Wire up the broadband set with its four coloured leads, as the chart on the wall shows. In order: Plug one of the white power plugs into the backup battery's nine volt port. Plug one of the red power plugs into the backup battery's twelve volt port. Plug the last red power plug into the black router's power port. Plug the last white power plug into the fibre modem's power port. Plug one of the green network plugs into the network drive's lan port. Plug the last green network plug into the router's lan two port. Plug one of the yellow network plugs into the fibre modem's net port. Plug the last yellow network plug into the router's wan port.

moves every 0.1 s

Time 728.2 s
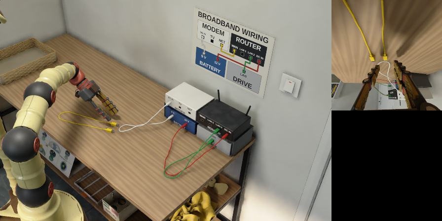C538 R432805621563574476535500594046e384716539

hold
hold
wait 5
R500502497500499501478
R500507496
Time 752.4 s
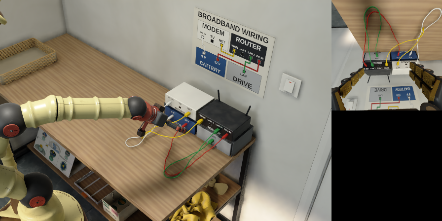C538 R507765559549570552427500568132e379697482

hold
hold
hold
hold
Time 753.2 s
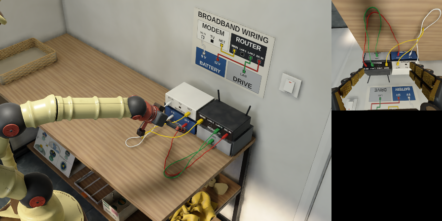C538 R507765559548570552427500568132e379696482

done
